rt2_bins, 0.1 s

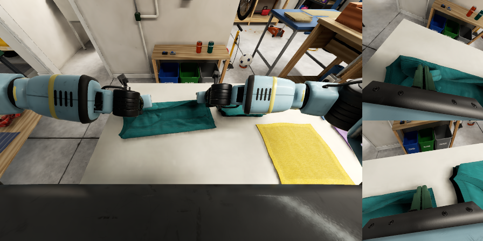R 636 -115 866, 69 9 -72, 14 -99 0, 1. L 563 180 905, 69 13 -71, 19 -98 0, 3. Base. Head 0 55. Camera 185 0 1303, 57 0 -82, 0 -100 0

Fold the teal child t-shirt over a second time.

0 125 128 125 128 122 128 255 121 127 119 130 122 128 254 128 128 128 128 128
